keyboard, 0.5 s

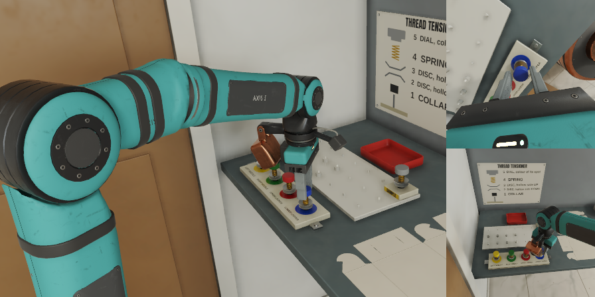R 113 533 847, 0 100 0, -42 0 -91, 38. Camera 600, -6 43 90, 99 14 0

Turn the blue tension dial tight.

> q4 x15
